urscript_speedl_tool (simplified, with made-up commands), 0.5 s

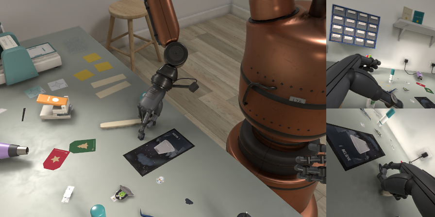R -37 647 721, -11 99 -13, -60 -17 -78, 0, tips 28 66 79, 24 96 100, 5 34 53, -8 31 49. L 268 451 424, -82 33 47, 57 36 74, 81, tips 13 10 103, 18 -89 104, 3 -89 105, -11 -90 102. Camera 643, 0 63 78, 100 0 0

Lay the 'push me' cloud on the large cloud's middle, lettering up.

right: speedl(in_tool([0.022, -0.082, -0.011, 0.00, -0.01, 0.08]), a=5)
right: rq_move(255)
right: set_thumb([0.000, 0.000, 0.000])
right: set_index([0.002, -0.006, 0.003])
right: set_middle([0.000, 0.000, 0.000])
right: set_ring([0.000, 0.000, 0.000])
left: speedl(in_tool([0.000, 0.000, 0.000, 0.00, 0.00, 0.00]), a=5)
left: rq_move(0)
left: set_thumb([0.000, 0.000, 0.000])
left: set_index([0.000, 0.000, 0.000])
left: set_middle([0.000, 0.000, 0.000])
left: set_ring([0.000, 0.000, 0.000])
